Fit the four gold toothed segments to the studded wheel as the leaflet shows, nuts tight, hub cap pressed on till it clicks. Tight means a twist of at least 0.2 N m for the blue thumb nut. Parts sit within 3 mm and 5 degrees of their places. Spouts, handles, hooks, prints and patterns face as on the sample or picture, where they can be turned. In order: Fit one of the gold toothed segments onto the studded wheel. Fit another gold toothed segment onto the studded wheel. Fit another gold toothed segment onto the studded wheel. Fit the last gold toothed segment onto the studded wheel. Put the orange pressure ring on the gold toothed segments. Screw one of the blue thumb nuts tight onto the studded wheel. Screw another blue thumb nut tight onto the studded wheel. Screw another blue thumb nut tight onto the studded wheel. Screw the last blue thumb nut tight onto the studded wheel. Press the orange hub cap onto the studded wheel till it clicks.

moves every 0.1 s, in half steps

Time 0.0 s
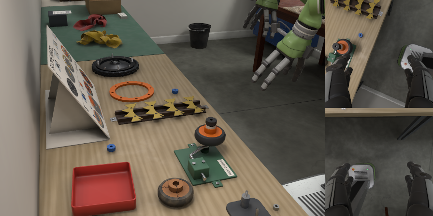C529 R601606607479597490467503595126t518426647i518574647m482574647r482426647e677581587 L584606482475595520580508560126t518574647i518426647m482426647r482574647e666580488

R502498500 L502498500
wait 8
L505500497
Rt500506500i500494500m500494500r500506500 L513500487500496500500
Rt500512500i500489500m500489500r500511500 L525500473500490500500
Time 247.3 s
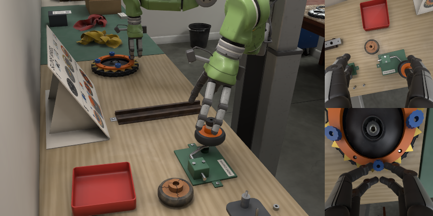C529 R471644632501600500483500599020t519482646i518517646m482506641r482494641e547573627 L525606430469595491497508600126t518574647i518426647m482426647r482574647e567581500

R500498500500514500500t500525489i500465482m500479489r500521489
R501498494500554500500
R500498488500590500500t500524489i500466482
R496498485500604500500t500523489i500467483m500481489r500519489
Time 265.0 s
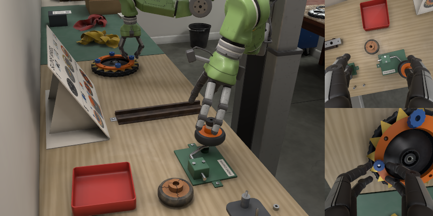C529 R466645636500600500401500483032t519476647i518524647m482522646r482477646e542584627 L525606430469595491497508600126t518574647i518426647m482426647r482574647e567581500

R487498494500398500500
R489498492500398500500
R491498490498398502500
R494500489498398502500
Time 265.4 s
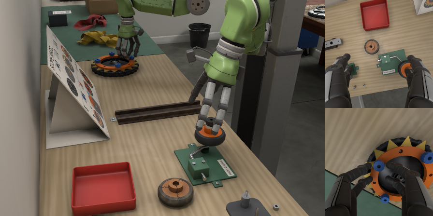C529 R463645634500600500449500414032t519476647i518524647m482523646r482477646e539582627 L525606430469595491497508600126t518574647i518426647m482426647r482574647e567581500

R496500487500398500500
R500500486500400500500
R504498487500400500500
R506498487500398500500
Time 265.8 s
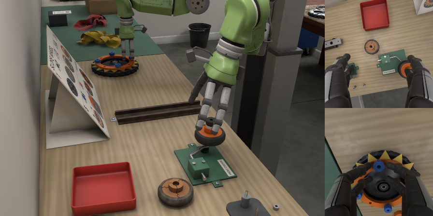C529 R462645631501600500522500403032t519476647i518524647m482523646r482477646e539581627 L525606430469595491497508600126t518574647i518426647m482426647r482574647e567581500

R508500487498400500500
R510500489498398502500
R512500492500398502500
R515500494500398500500
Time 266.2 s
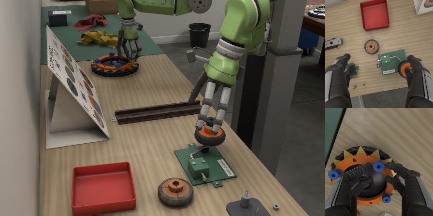C529 R464645628500600500584500445032t519476647i518524647m482523646r482477646e541580627 L525606430469595491497508600126t518574647i518426647m482426647r482574647e567581500

R517498497500400500500
R516498499500400500500
R516500501498400500500
R515500505498400500500
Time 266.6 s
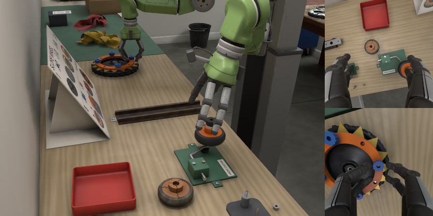C529 R467645627501600500600499509032t519476647i518524647m482523646r482477646e544578627 L525606430469595491497508600126t518574647i518426647m482426647r482574647e567581500

R517500509500398502500
R514500511500398502500
R512498512500400500500
R510500516500398500500
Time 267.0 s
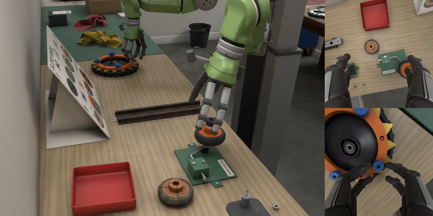C529 R470645629500600500559500581032t519476647i518524647m482523646r482477646e547577627 L525606430469595491497508600126t518574647i518426647m482426647r482574647e567581500

R507500517500398500500t500505499i500495499m500497500r500503500
R503500517500398500500t500506499i500494499m500496500r500504500e500484500
R502500514500410500500t500506500i500494500
R503498509498450500500t499500500i500495500m500496500r500504500
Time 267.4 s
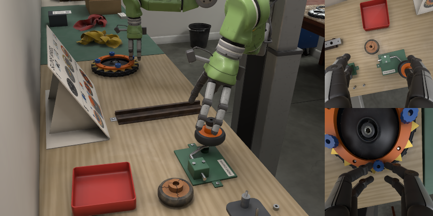C529 R471645632500600500490500599023t519480647i518520647m482520646r482480646e547574627 L525606430469595491497508600126t518574647i518426647m482426647r482574647e567581500

Rt500499500i500501500m500496500r500504500
R502500502500498500500t500507498i500491497m500492498r500507498
Rt500517494i500477490m500480492r500519492
R500500500500514500500t500525488i500466482m500471484r500529484
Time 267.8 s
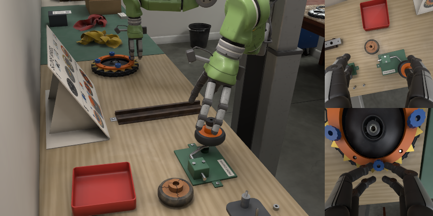C529 R471645632501600500483500598020t519482647i518518646m482512644r482488644e547574627 L525606430469595491497508600126t518574647i518426647m482426647r482574647e567581500

R501500494500552500500t500524488i500466482m500475486r500525486
R500498488500586500500t500524489i500467484m500483491r500518491
R498498488500600500500t500522490i500469485m500485492r500515492
R494498489500604500500t500522491i500470486m500485493r500515493
